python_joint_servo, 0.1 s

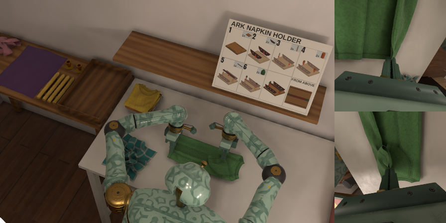R joints 118 14 -90 71 156 -129 15, 577 -61 78, -28 0 -96, 96 0 -28, 2. L joints 115 36 -92 91 153 -125 10, 542 180 42, -31 -1 -95, -95 0 31, 3. Torso joints 121. Base. Camera -438 -194 1648, 58 24 -78, 38 -92 1
right.servo_j([2.062, 0.237, -1.568, 1.234, 2.723, -2.248, 0.269])
right.gripper.move(0.002)
left.servo_j([2.010, 0.625, -1.604, 1.583, 2.667, -2.182, 0.179])
left.gripper.move(0.003)
torso.move(0.121)
base.move(0.000, 0.000, 0.000)

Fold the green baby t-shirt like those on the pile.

right.servo_j([2.030, 0.184, -1.575, 1.100, 2.720, -2.284, 0.210])
right.gripper.move(0.001)
left.servo_j([2.007, 0.591, -1.626, 1.507, 2.714, -2.216, 0.161])
left.gripper.move(0.000)
